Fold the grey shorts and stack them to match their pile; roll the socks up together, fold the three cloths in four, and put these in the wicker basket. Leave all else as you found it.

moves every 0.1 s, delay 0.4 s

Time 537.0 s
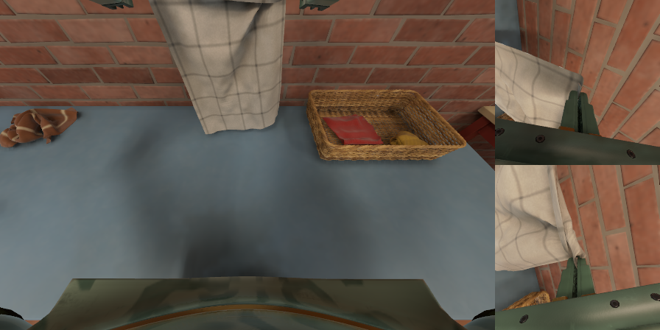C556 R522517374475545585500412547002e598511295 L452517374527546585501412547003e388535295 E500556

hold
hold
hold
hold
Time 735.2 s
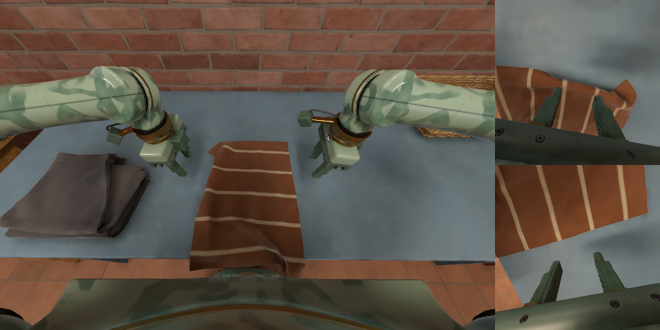C556 R544592315489599508510493599049e617539284 L458592317511599506510493599048e383538291 E500556

B505500500
B504500500
B503500500
hold
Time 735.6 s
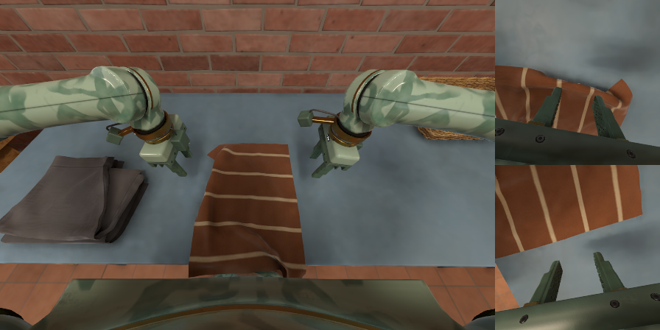C556 R544592316489599508510493599049e617539284 L458592317511599506510493599048e383538291 E500556

hold
hold
B501500500
hold
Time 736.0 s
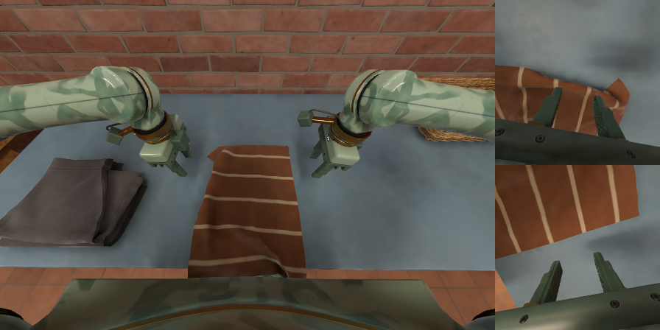C556 R544592315489599508510493599049e617539284 L458592317511599506510493599048e383538291 E500556

B501500500
B502500500
hold
B502500500
